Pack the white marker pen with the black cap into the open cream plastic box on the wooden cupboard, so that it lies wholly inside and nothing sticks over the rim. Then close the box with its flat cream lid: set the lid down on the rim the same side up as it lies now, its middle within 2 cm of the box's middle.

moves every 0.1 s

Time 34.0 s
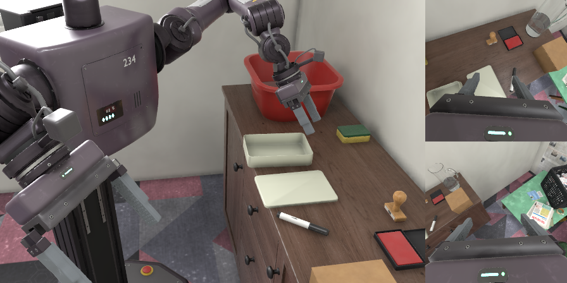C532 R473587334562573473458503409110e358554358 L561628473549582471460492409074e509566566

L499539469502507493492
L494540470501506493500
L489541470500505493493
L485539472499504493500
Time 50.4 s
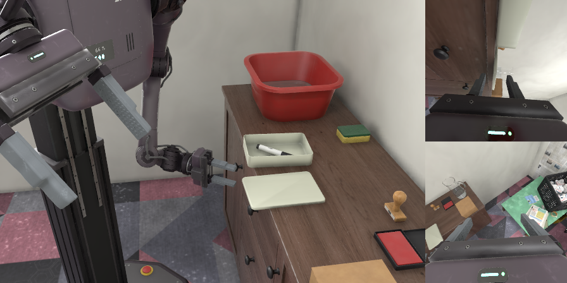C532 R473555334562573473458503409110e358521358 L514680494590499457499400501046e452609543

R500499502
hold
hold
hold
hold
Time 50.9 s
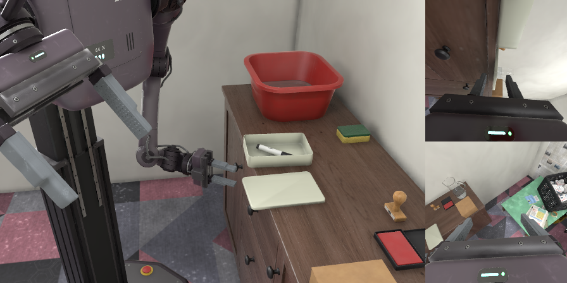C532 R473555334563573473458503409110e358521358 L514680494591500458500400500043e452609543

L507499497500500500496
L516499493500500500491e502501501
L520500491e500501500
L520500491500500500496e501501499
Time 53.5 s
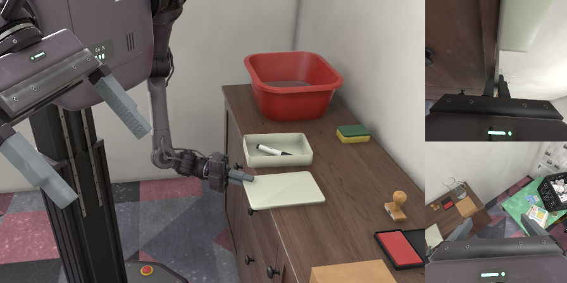C532 R473555334562573473458503409110e358521358 L526680488591500458500400500008e453610542

R499491501e500492500 L500492501e500492500
R500483502e500484500 L500483501e500484499
R500476502e500478500 L500477501e500478501
R499473502e501475502 L499474501e501477505
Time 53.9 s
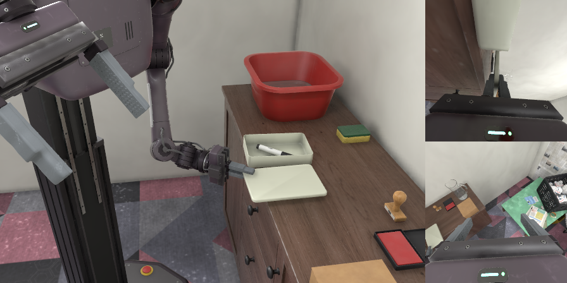C532 R473546334563573473458503409110e358515358 L527672488591500458500400500008e453603543

R499475502e500476502 L499475501e501478504
R500479502e500480500 L499479502e500480500
R500481501e500481499 L500481501e499481498
R500482501e500481499 L500482500e499482497
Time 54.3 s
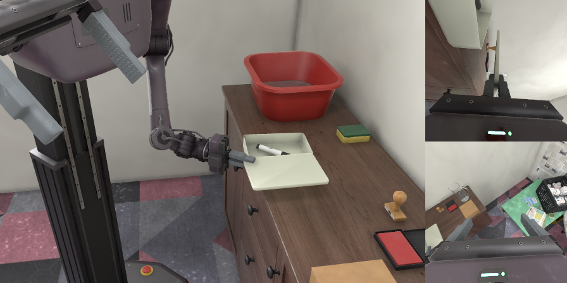C532 R473537334563573473458503409110e358505359 L527663488591500458500400500008e454594544

R499486501e500485498 L500486501e499485493
hold
hold
hold
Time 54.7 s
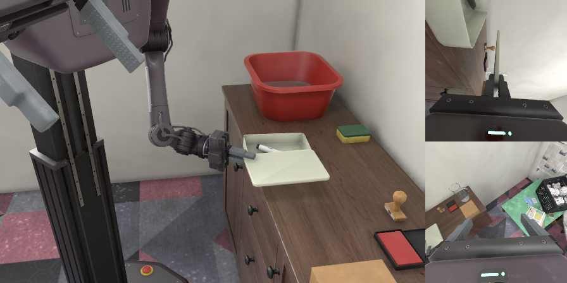C532 R473535334562573473458503409110e358502358 L526661488591500458500400500008e453590542

hold
hold
L498496509
L496492518499501500500
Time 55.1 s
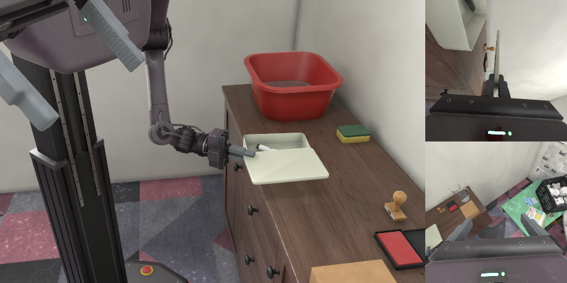C532 R473535334562573473458503409110e358502358 L526659490591500458500400500008e453589543

L495490526499502500500
L494490532500502499500
L493491539500502499500
L493493544500502500500e490485514
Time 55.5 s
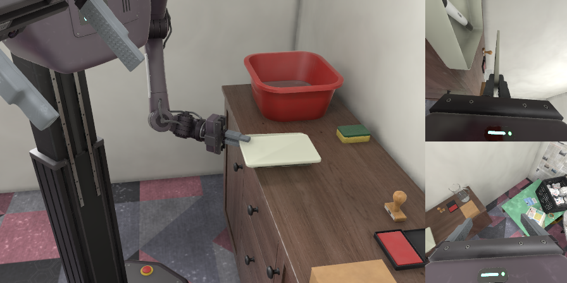C532 R473535334563573473458503409110e358502358 L523656505589500455500400500008e452583551

L492497546500502500500e487488508
L491501547500502499500
L492506544499502499500
L493509540499502500500
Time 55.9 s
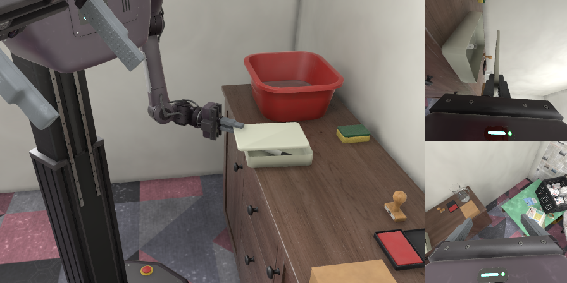C532 R473535334563573473458503409110e358502358 L520657525587499451499400501008e448581552

L495510533500501500500
L496510527500501500500
L496509521500501500500
L497508516
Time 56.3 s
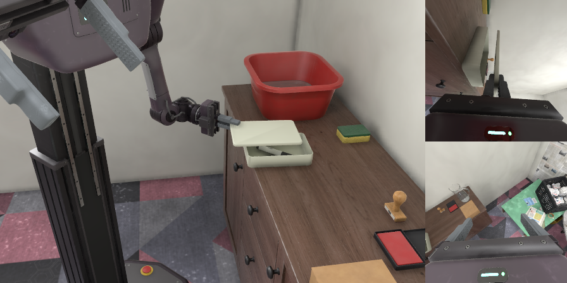C532 R473535334562573473458503409110e358502358 L518661536586499450500400501008e447587544

L498504509
L499501503500500500500
hold
hold
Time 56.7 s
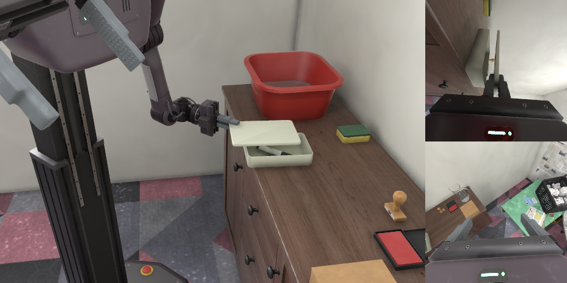C532 R473535334562573473458503409110e358502358 L518662537586500450500400500008e448588542

L503505499501500502500
L506511498502500504500
L505513498501500504500
L502511499500500502539
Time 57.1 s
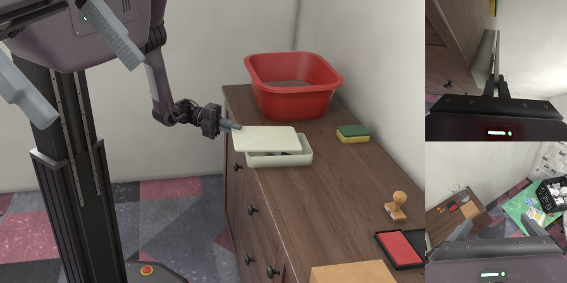C532 R473535334562573473458503409110e358502358 L520666536586504450505400499008e450589542

L500506500
hold
hold
hold
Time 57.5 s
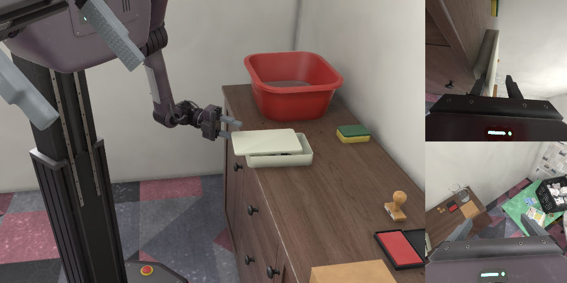C532 R473535334563573473458503409110e358502358 L520667536586504450504400499048e451590541

hold
hold
hold
L481500512
L465498523
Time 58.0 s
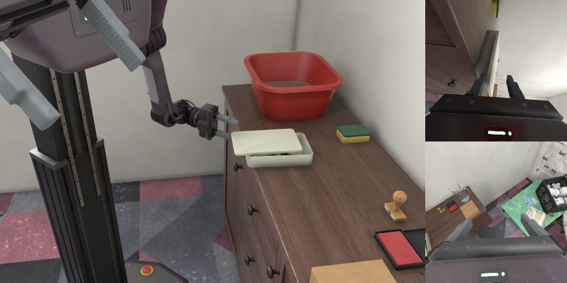C532 R473535334562573473458503409110e358502358 L514667540586505450505400499047e449590540

L472493517500497500500
L491489505500495500500
L504492498
L510497496500499500500
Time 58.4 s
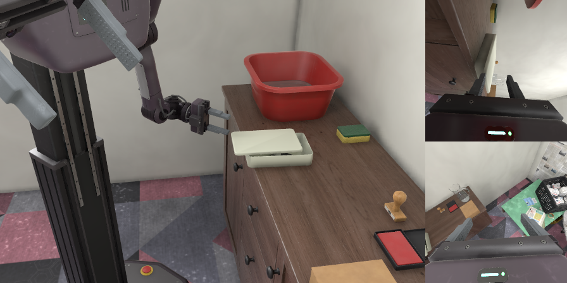C532 R472535334563573473458503409110e358502358 L511664542588505454505400499047e444587542

L512499495
L510500495
L509500495
L509500495
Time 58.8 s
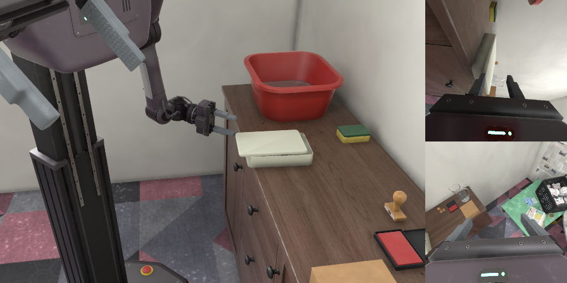C532 R473535334563573473458503409110e358502358 L516664539589505454505400499047e446587544

L508500497
L509500498
L509500499
L509500501
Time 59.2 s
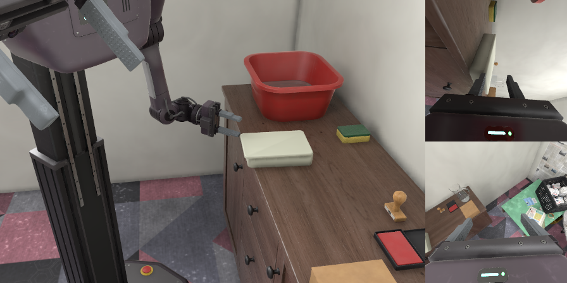C532 R473535334562573473458503409110e358502358 L520664538589505454505400499047e448587545

L509500501
L509498501500500500497
L506492501501499501500
L504487501503499503500
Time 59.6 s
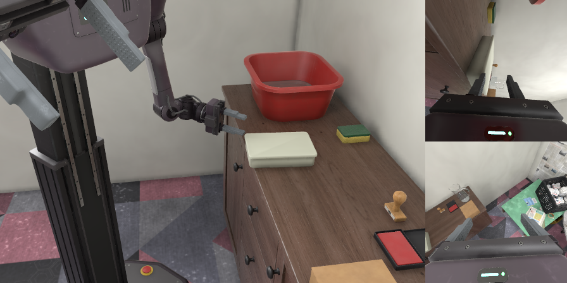C532 R473535334562573473458503409110e358502358 L523662539589507455506400497047e450584549

L508490498504498507488
L516496493506497510480
L522500490508497513500
L525501488510497515490e538463531
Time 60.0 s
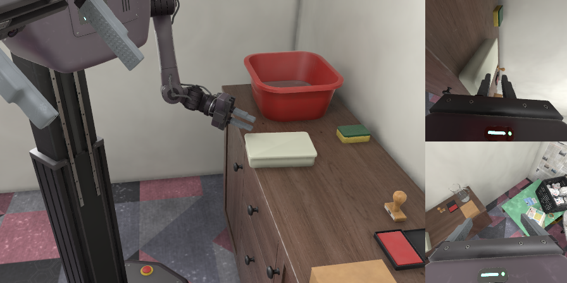C532 R473535334563573473458503409110e358502358 L531660535588526460523403488018e458570565

L525501487510497516500
L526502487510496516495
L526504487510496515500
L525505487510497515500
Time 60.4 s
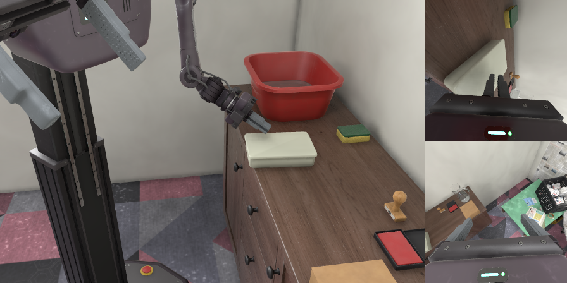C532 R473535334562573473458503409110e358502358 L542662529580552470546415475007e474557573

L523505489509497513500
L520505491508497511493
L515507493506498509500
L510508495504499506500
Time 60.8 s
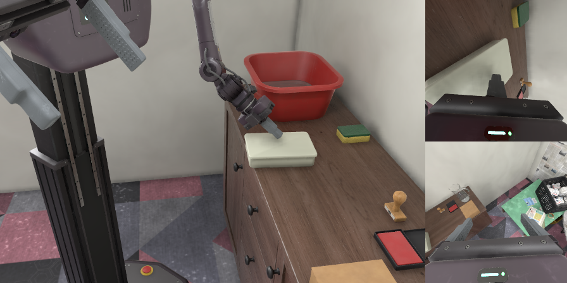C532 R473535334562573473458503409110e358502358 L551665525572567480559426468000e485553573

L506505498502499503500
hold
hold
hold
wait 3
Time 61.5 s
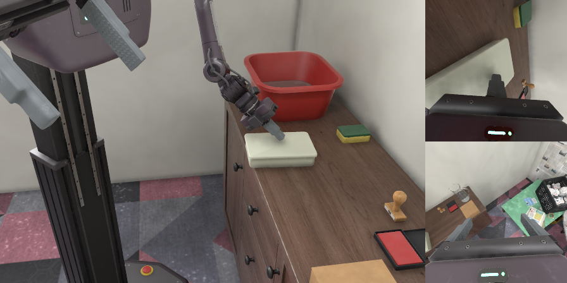C532 R473535334562573473458503409110e358502358 L552666525571568481561427468000e486553572

L498499500
hold
hold
hold
L500501500
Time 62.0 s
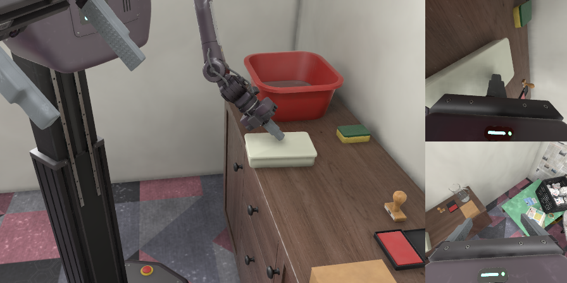C532 R473535334562573473458503409110e358502358 L551666525571568481561427468000e486553572

L500504500
L499506500
L499506500
L499506501
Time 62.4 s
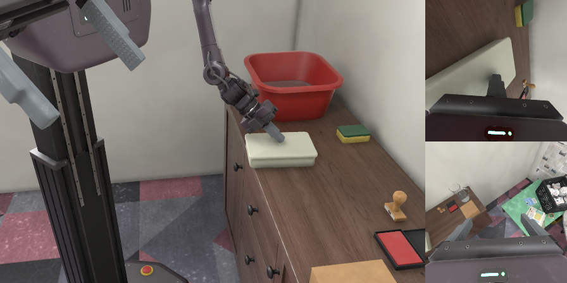C532 R473535334563573473458503409110e358502358 L552668524571567480560427468000e485555572

L498508501
L498511501
L498514501
L498515501
